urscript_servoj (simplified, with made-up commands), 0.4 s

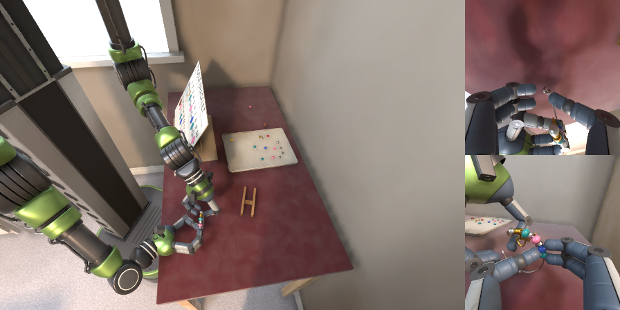R joints 15 0 45 85 -87 -52, 465 -97 64, 80 60 0, 59 -79 16, 5, tips 0 -12 128, 12 11 130, -12 11 130. L joints -37 -6 87 -22 -37 -130, 435 -41 42, 8 -25 -96, 99 -7 10, 17, tips 0 17 130, 12 -17 131, -12 -16 131. Torso joints 755. Base. Camera 625 -303 732, -20 61 -77, 94 35 2
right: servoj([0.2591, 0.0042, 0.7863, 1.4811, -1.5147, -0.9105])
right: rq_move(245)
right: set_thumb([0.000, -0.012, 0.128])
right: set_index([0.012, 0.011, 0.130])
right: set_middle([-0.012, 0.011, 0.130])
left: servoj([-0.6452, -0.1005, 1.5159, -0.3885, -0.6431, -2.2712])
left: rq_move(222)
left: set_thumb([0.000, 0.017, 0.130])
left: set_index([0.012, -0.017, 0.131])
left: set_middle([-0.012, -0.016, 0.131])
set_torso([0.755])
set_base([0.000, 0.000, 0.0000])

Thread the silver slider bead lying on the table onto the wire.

right: rq_move(255)
right: set_thumb([0.000, -0.008, 0.127])
right: set_index([0.012, 0.007, 0.128])
right: set_middle([-0.012, 0.007, 0.129])
left: servoj([-0.6367, -0.1158, 1.5783, -0.3678, -0.6983, -2.2921])
left: rq_move(219)
left: set_middle([-0.012, -0.017, 0.131])
set_base([0.000, 0.000, -0.0001])
